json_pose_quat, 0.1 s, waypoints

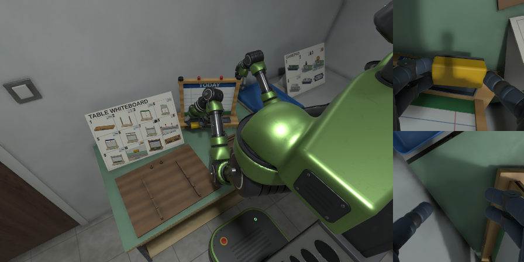R 723 -289 171, 11 10 -99, -92 38 -6, 60, tips 0 -39 145, 12 37 146, -12 38 146. L 613 73 109, 21 -10 -97, 35 93 -2, 55, tips 0 36 145, 12 -36 146, -12 -36 147. Base. Camera -45 468 874, 58 -35 -73, -51 -86 1
{"right": {"position": [0.723, -0.289, 0.171], "rotation": [0.072, -0.559, 0.826, 0.010], "gripper": 0.060, "thumb": [0.000, -0.039, 0.145], "index": [0.012, 0.037, 0.146], "middle": [-0.012, 0.038, 0.146]}, "left": {"position": [0.613, 0.073, 0.109], "rotation": [0.113, 0.178, 0.977, -0.031], "gripper": 0.055, "thumb": [0.000, 0.036, 0.145], "index": [0.012, -0.036, 0.146], "middle": [-0.012, -0.036, 0.147]}, "base": [0.000, 0.000, 0.000]}

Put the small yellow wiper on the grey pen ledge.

{"right": {"position": [0.723, -0.288, 0.172], "rotation": [0.074, -0.558, 0.826, 0.011], "gripper": 0.061, "index": [0.012, 0.038, 0.146]}, "left": {"position": [0.637, 0.011, 0.106], "rotation": [0.094, 0.209, 0.973, -0.026], "gripper": 0.041, "thumb": [0.000, 0.025, 0.144], "index": [0.012, -0.026, 0.145], "middle": [-0.012, -0.027, 0.146]}}
